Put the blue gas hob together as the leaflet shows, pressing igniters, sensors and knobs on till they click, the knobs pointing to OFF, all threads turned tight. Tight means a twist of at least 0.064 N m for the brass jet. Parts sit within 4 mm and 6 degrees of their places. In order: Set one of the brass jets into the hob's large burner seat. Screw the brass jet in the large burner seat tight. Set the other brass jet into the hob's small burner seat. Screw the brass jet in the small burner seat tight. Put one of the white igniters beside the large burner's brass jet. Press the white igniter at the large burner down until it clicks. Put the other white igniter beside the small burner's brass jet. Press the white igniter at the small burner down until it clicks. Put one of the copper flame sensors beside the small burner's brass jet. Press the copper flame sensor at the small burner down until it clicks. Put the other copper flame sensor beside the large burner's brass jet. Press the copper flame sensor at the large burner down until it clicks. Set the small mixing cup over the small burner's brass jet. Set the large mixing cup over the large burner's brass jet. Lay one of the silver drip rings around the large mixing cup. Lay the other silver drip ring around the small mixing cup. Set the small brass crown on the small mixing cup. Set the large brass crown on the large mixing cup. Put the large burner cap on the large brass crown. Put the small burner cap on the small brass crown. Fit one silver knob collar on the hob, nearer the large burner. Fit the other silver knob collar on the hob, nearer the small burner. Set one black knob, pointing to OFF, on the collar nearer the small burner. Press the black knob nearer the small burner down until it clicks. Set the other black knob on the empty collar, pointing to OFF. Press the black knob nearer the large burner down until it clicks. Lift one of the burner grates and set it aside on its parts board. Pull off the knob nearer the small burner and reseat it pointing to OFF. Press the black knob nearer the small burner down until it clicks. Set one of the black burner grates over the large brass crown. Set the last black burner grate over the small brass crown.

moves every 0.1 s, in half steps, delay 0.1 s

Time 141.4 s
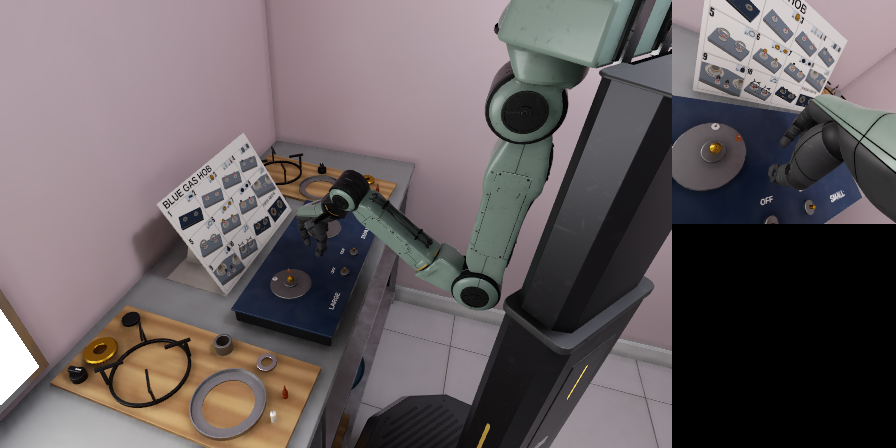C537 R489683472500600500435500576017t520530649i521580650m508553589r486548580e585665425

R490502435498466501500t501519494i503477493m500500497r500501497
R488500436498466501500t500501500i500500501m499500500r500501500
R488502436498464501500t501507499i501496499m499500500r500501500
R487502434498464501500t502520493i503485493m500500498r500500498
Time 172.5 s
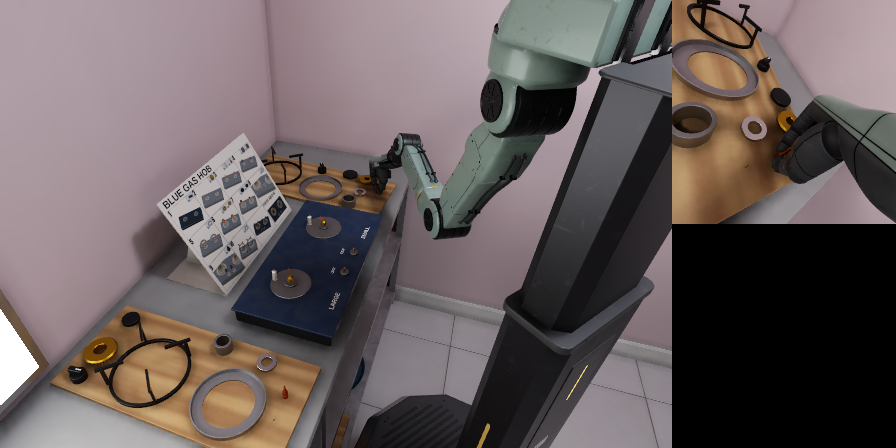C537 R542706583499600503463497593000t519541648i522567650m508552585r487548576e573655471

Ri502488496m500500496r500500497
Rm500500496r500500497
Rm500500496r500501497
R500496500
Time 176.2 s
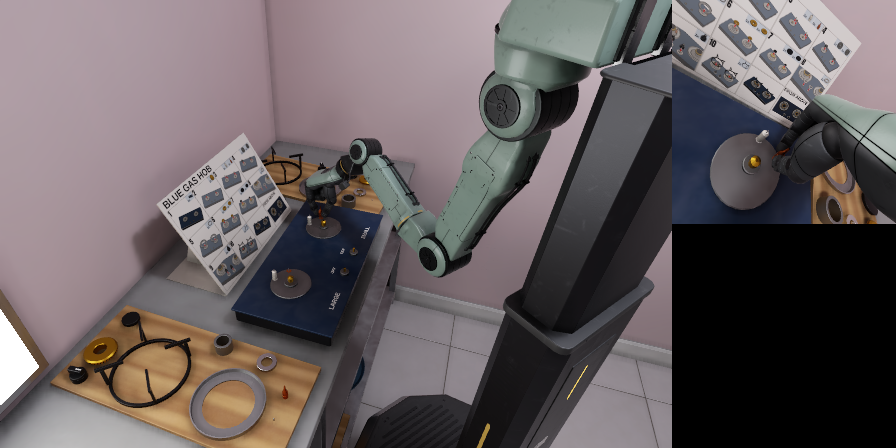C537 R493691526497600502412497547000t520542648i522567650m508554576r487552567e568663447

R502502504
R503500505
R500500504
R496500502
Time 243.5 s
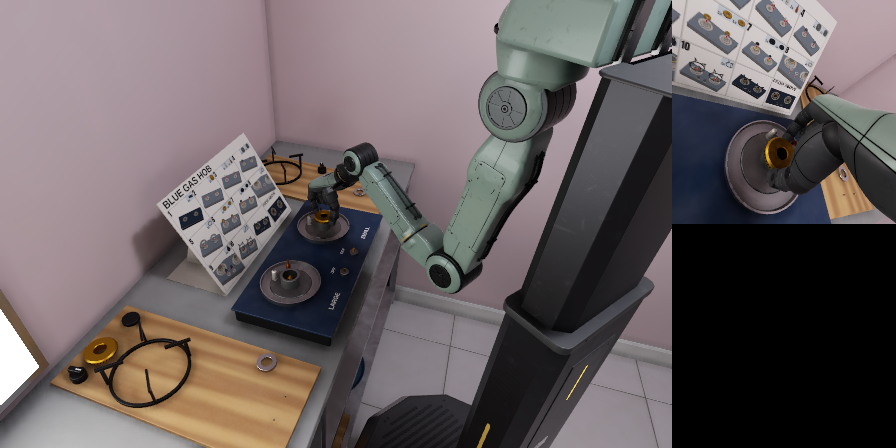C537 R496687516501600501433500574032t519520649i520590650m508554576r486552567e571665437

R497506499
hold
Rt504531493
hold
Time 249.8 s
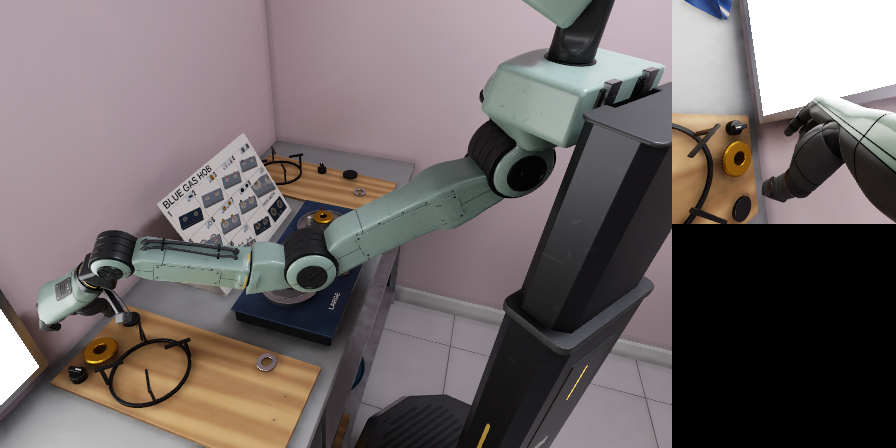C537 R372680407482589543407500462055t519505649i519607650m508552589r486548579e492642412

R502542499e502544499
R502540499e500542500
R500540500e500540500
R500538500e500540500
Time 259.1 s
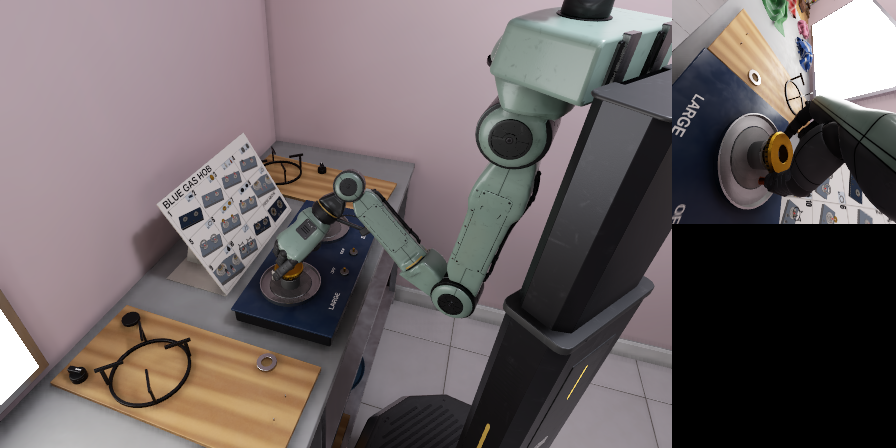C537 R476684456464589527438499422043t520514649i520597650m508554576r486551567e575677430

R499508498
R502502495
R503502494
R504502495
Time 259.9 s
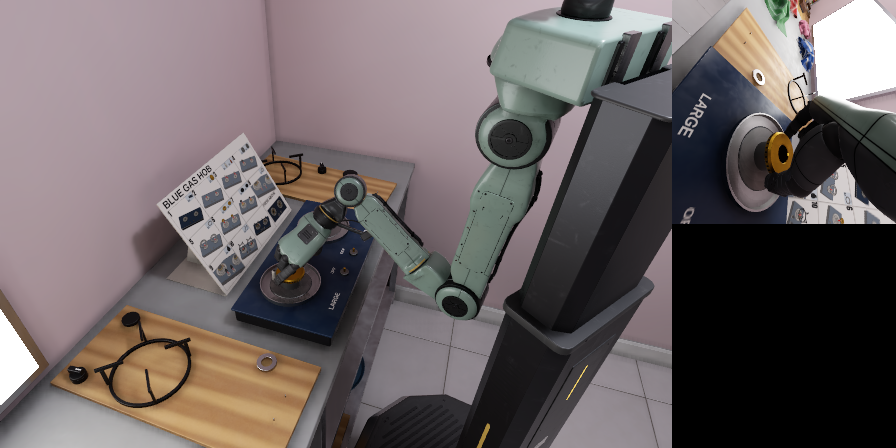C537 R477687455464589527438499422043t520514648i520597650m508554576r486551567e577677429

R496498502
R496498500
R499502498
R504506498
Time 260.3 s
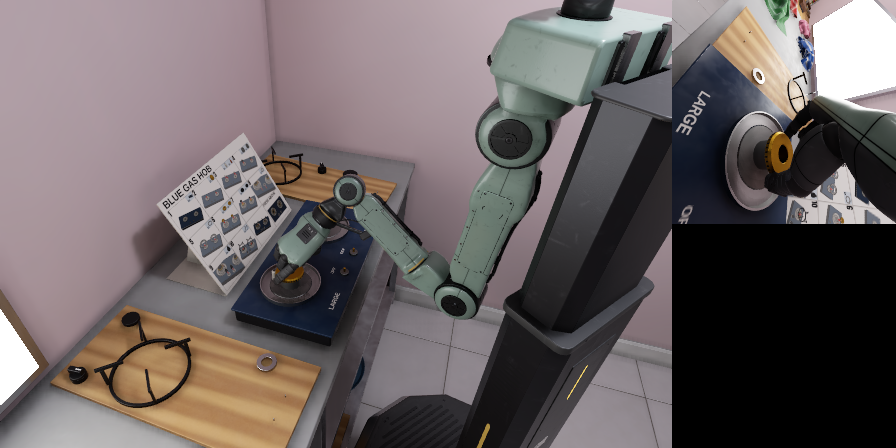C537 R476687456464589527438499422043t520514648i520597650m508554576r486551567e576677430

hold
hold
hold
R500502500t503525497i502475497
Rt501508500i501491500
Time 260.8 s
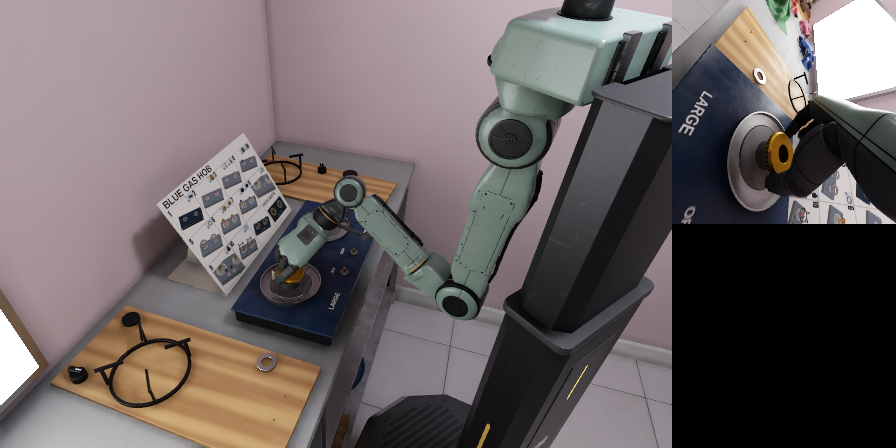C537 R477688456464589527438499422043t519514648i520597650m508554576r486551567e577677429

Rt500499500i500501500
hold
Ri500501500
R500498500t501500500
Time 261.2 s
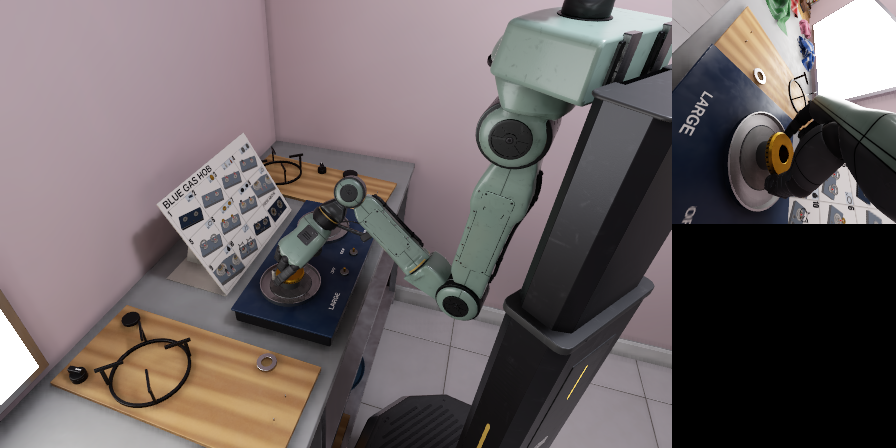C537 R477688456464589527438499422046t519512648i520600650m508554576r486551567e577677429

R500476500t500498500i500502500
R499450503t501501500i500499500m500499510r500498509
R503438514499504498500t501503500m500498514r500497512
R507442530498510496500t501511500i500490500m500499510r500498509
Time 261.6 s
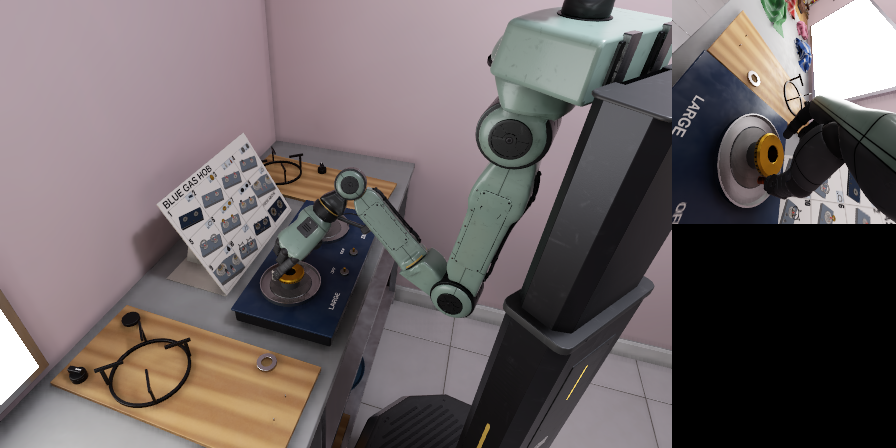C537 R477681456464589527438499422046t519511648i520600650m508553581r486550572e574677431

R513466550496522497500t500501500i499499500m500500505r500499505
R517492566495532496500
R519504574494534494500
R519508578495534496500i500502500m500500501
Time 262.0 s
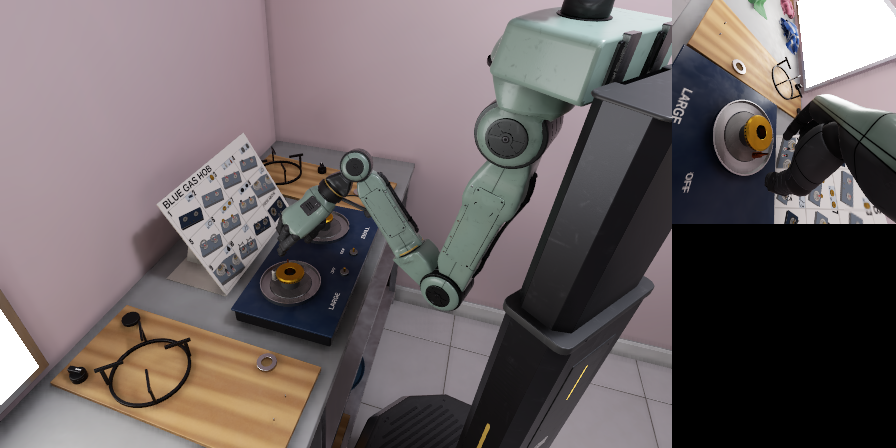C537 R480675468472591530424498435042t520514649i519598650m508552589r486548580e569676435

R518508581497536495500
R520508580497536495500
R519508578495534496500
R520506580495534496500
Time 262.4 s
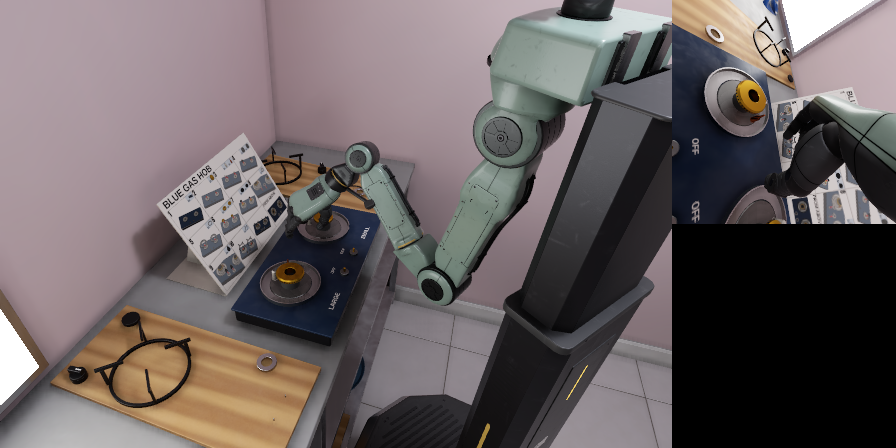C537 R486677489485594532408499460043t519513649i519599650m508552590r486548580e568676440

R521506586495536496500
R523508590495536498500
R523508590495536498500
R523508590495534498500
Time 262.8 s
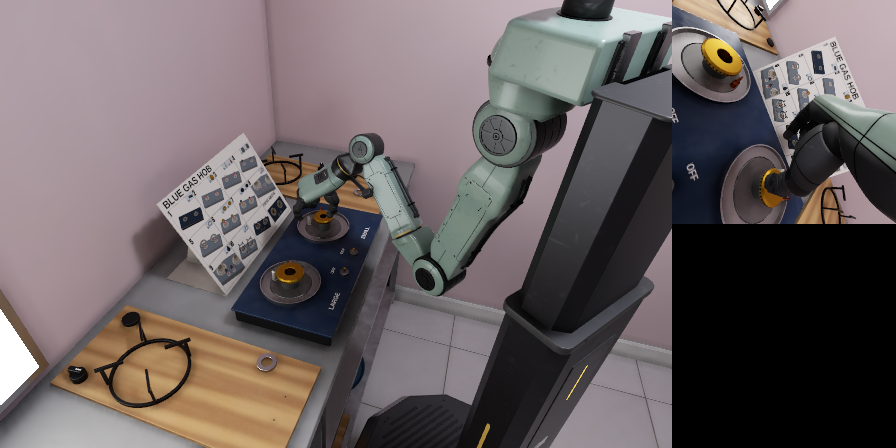C537 R492679508496596529401499487043t519513648i519599650m508552590r486548580e566674446

R521508591495534498500
R524510591493536499500
R525508593493536499500
R523508594496534500500
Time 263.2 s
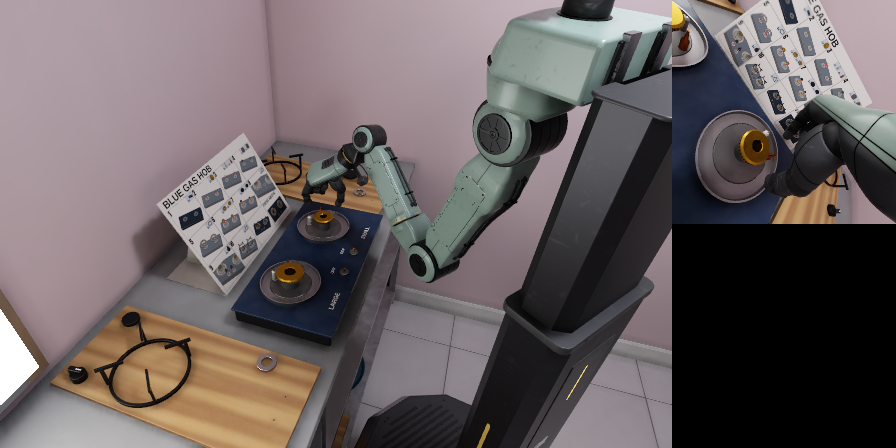C537 R497680526502597524401500511043t519513648i519599650m508552590r486548580e564672453

R525508598496532500500
R527508601495532503500
R527510601493534504500
R527510601493534504500
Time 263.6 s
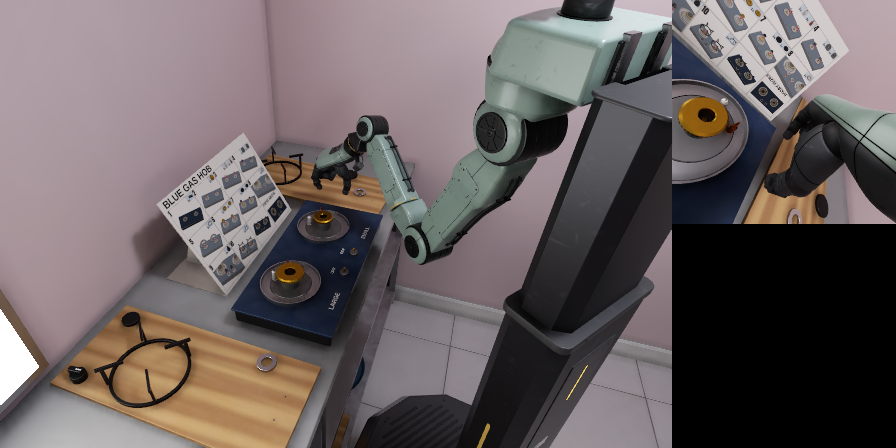C537 R504683551507599516408500539043t519513648i519599650m508552590r486548580e562667467

R528508603495532503500
R528508603495532503500
R527510601496530505500
R527510601497530506500
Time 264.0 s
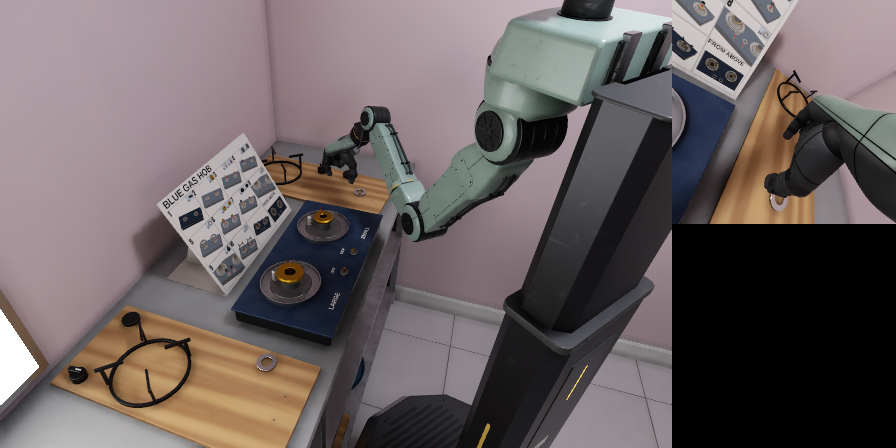C537 R509684571507599509418501558043t519513648i519599650m508552590r486548580e561662477

R528508603497528506500
R528508603498528505500
R528508599498528505500
R526510595497526506500
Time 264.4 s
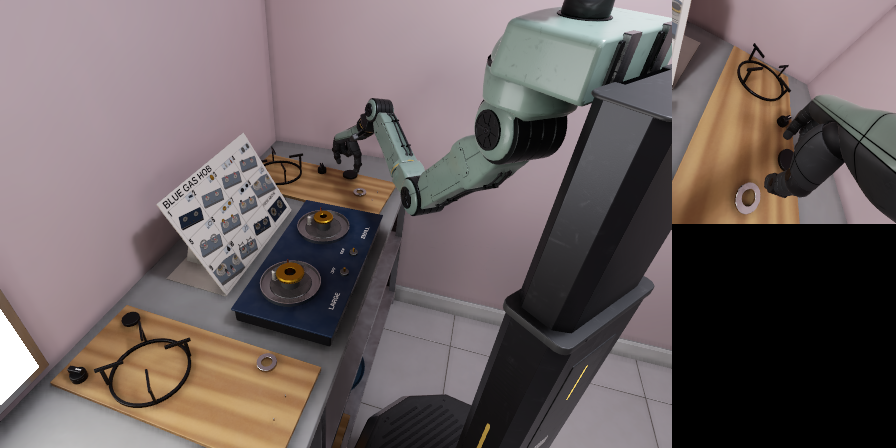C537 R516686593504600503433500574043t519513648i519599650m508552590r486548580e561652491

R522516583498524505500
R520524571500520504500
R511532546499512503500
R504538520
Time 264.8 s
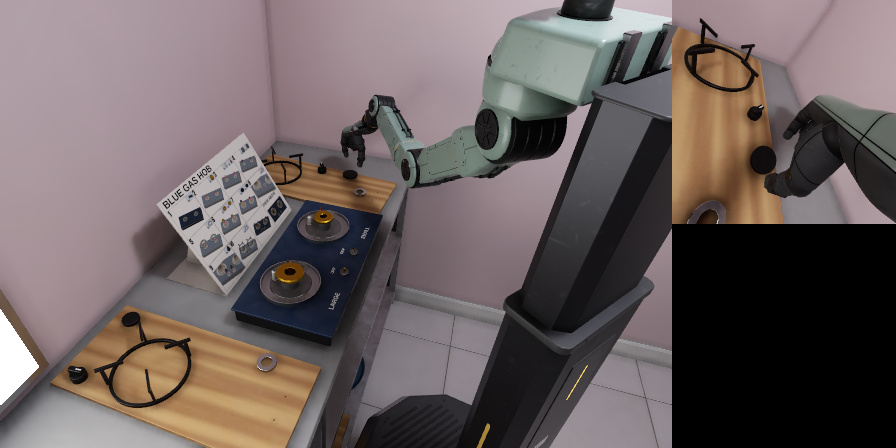C537 R521692611500600499447501585043t519513648i519599650m508552590r486548580e562637506

R498530505503502501500
R497512499
hold
hold
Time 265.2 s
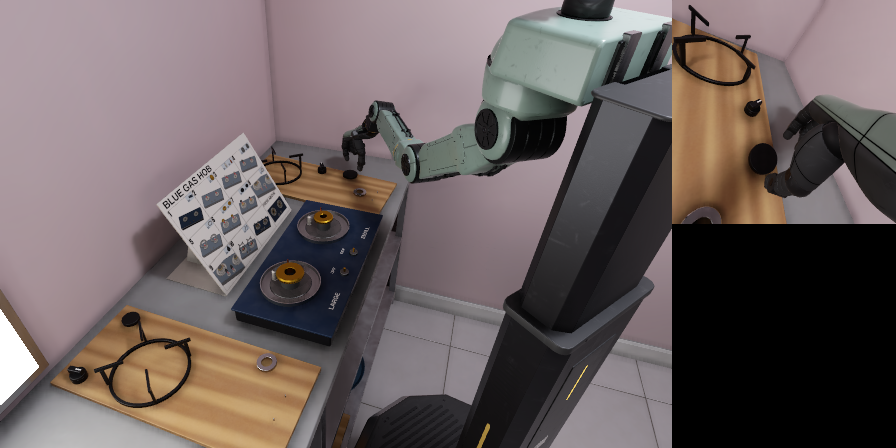C537 R521696612500600499447500585043t519513648i519599650m508552590r486548580e562637506

R495516498
R491532496502498499500
R492536493
R492534493
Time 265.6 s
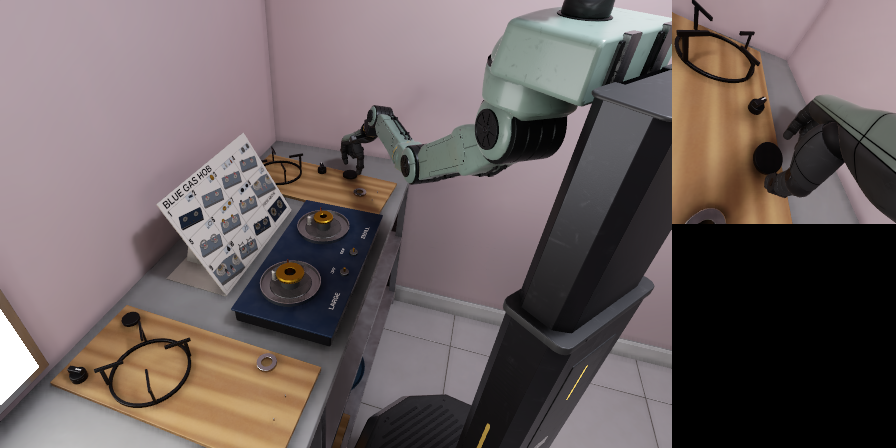C537 R519701611500600500447500585043t519513648i519599650m508552590r486548580e561638505

R493530495
R496524497
R497514499
hold
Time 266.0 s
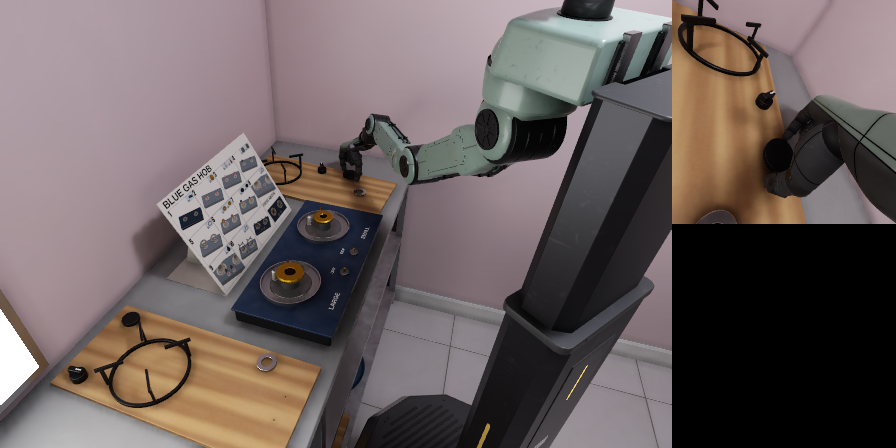C537 R519706610500600500447500585043t519513648i519599650m508552590r486548580e560638505

R499500498
Rt500502500i500498500
Rt500506500i500495500
hold
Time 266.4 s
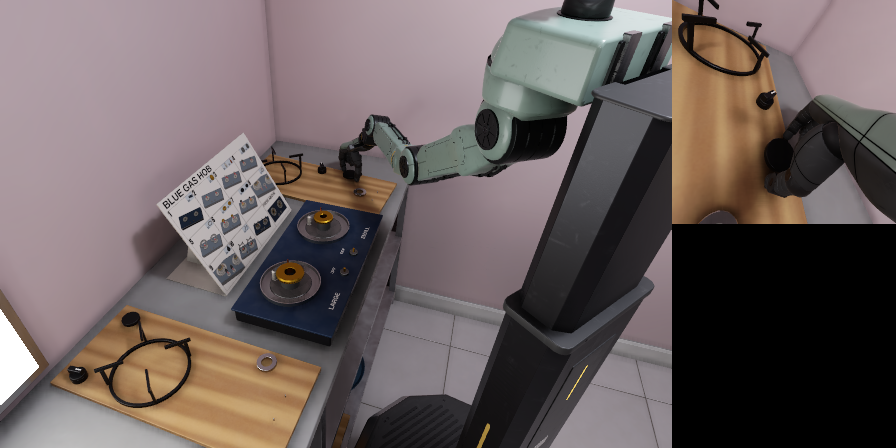C537 R518706610500600500447500585041t519515649i519597650m508552590r486548580e560638505

Rt500505500i500495500
Rt500504500i500495500
Ri500495500
Rt500499500i500494500
Rt501502500i501496500
Rt501509499i502490499m500500497r500501498
Rt501517497i502485497m500499496r500500496
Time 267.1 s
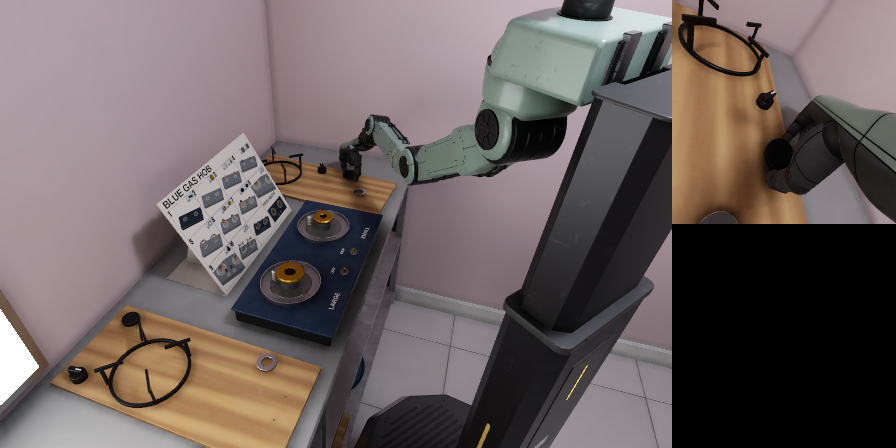C537 R518706610500600501447500585034t520519649i519591650m508552590r486548580e560638505

Rt501518497i502483497
Rt501519497i502481496m500500496r500500496
Rm500500496r500500497
Rm500500496r500500497
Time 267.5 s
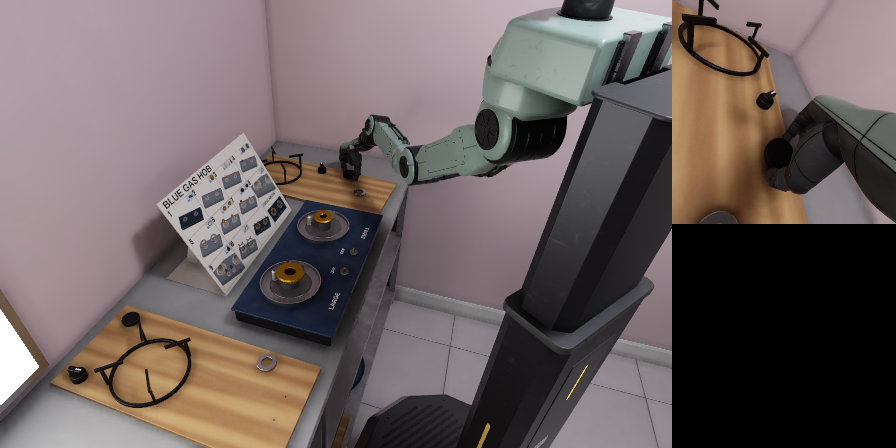C537 R518706610500600501447500585031t520521648i519590650m508552585r486548575e560638505

Rm500500496r500501497
R500496500
R500474500m500500496r500501497
R500446500
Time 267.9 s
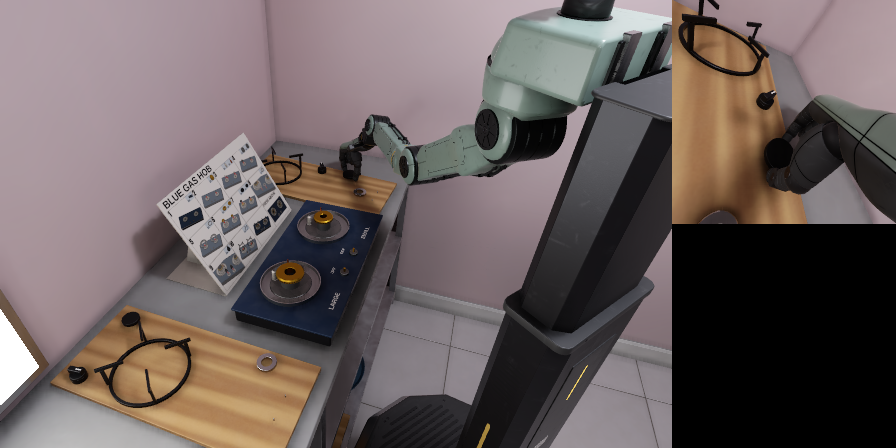C537 R518706610500600500447500585031t520521648i519590650m508552580r486549571e560638504

R498418492t500519497m500501497r500501497
R494406480
R487430455500494500500
R478462430499488498500m500501499r500502499
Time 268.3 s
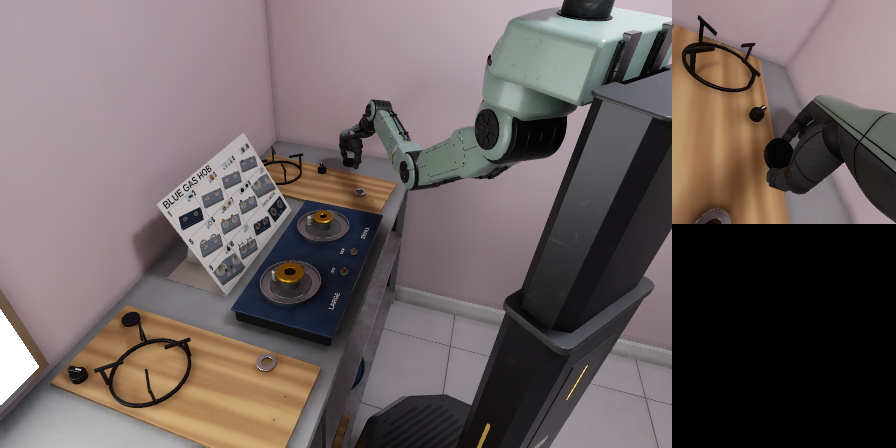C537 R517688607500600501446499584031t519521649i519590650m508553576r486550568e561643500

R474480414497484499500
R473486403498484501500
R472492397497484499500
R470492398497482499500
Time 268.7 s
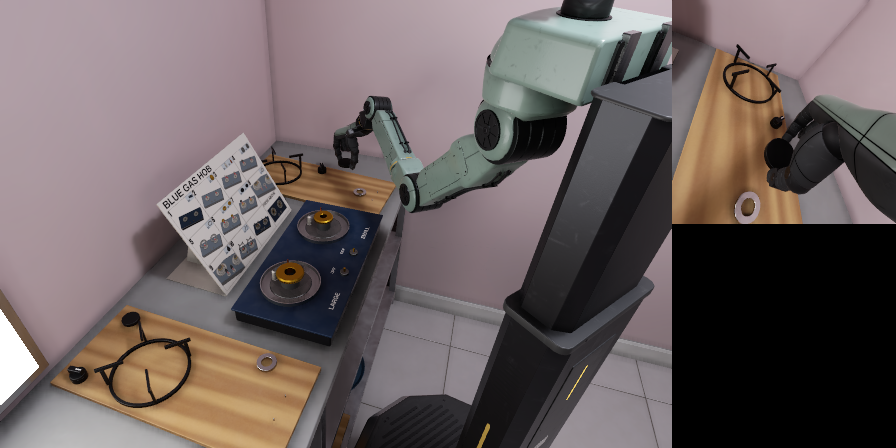C537 R512684587500600501437499578032t519521649i519590650m508554576r486552567e560655487

R469492396497480499500
R471494395497480499500
R469492396498480501500
R470492398498480501500
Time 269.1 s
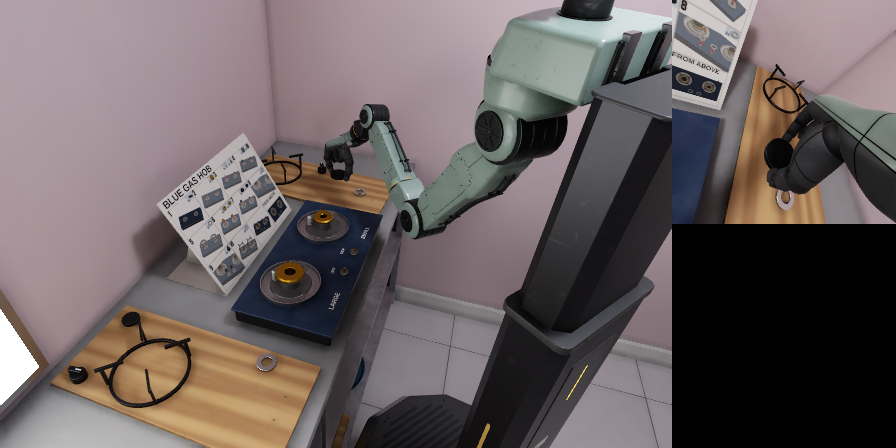C537 R506682564501600502427499568032t519521649i519590650m508554576r486552567e561664474

R471492395497478499500
R471492395497478499500
R469494396497478499500
R469494396497476499500
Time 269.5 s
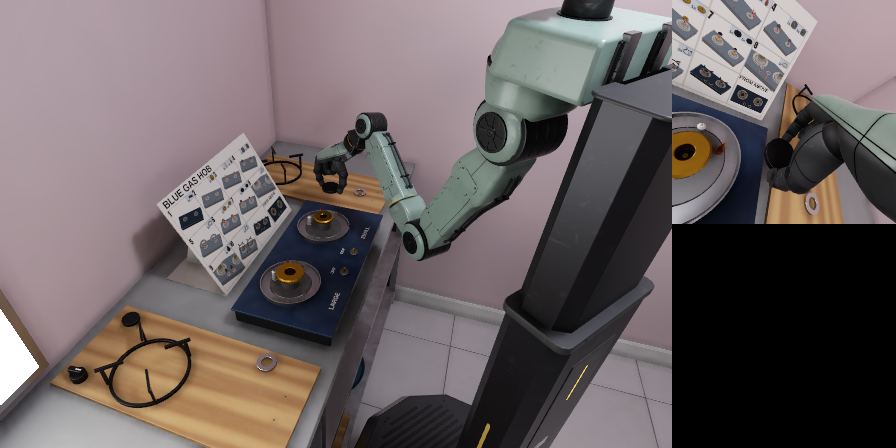C537 R499680541501600502417500556032t519521649i519590650m508554576r486552567e561669462

R471492395497474499500
R472492397498474501500
R470492398498472501500
R469492396497472499500
